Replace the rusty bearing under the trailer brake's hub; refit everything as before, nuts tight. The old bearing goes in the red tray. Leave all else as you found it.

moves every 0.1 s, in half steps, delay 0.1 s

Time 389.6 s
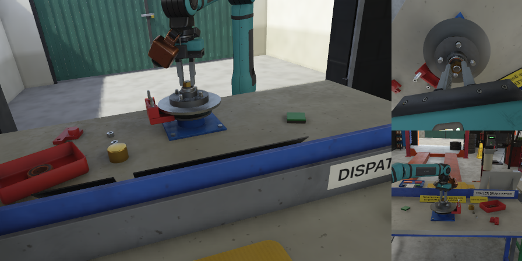C525 R490561462500600500591500460023

R501498502500636500500
R501498501500636500500
R500498503500636500500
R501498503500636500500
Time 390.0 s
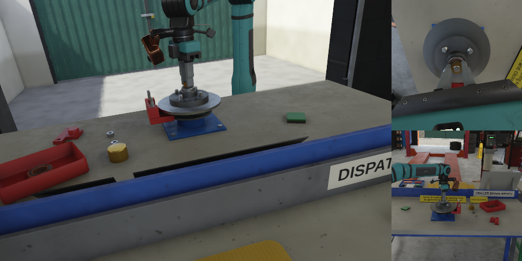C525 R490561462500600500542500409023

R500498502500636500500
R500498502500624500500
R500498502500602500500
R501498502500586500500
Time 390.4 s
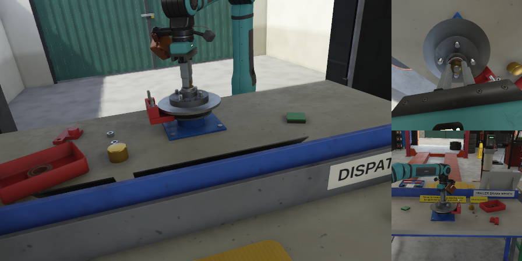C525 R490562462500600500464500407023

R499498503500580500500
R500498503500582500500
R500498503500586500500
R500498503500586500500
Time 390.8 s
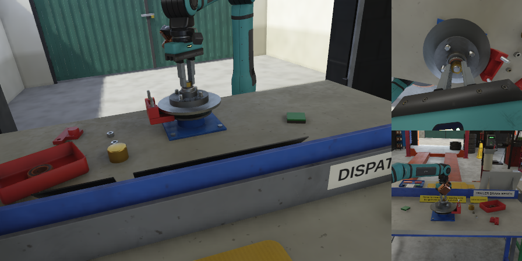C525 R490562462500600500423500436023

R501498503500588500500
R501498503500580500500
R501498504500566500500
R501498504500546500500
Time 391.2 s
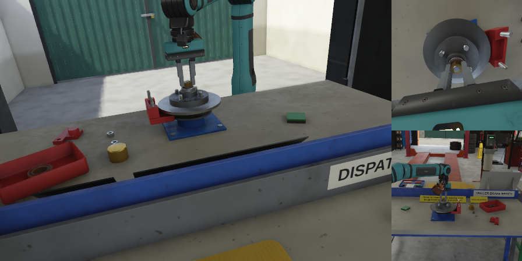C525 R490562462500600500402500481023

hold
R502498504500514500500
hold
hold
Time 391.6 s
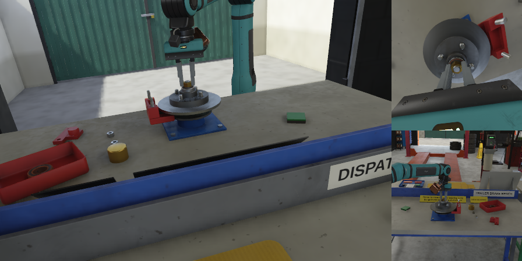C525 R490562462500600500400500499023

hold
R500498504500506500514
hold
hold
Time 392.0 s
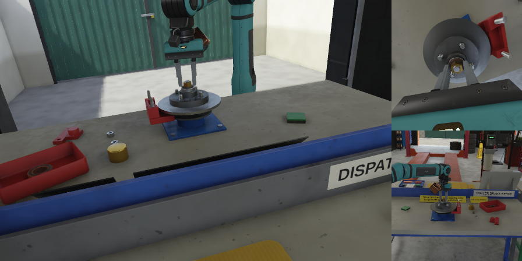C525 R490562462500600500400500501037

R502496502
R502486502
R502470502
R494450496498496500500
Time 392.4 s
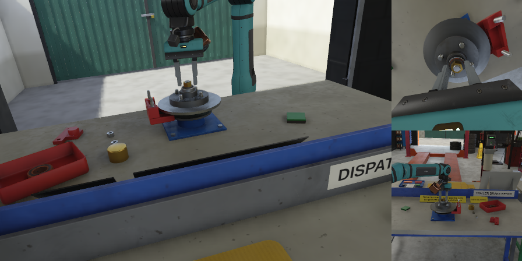C525 R490561462500600500400500502037

R486434486498490500500
R463440467500478500506
R438464442500462500500
R419496421500450500504
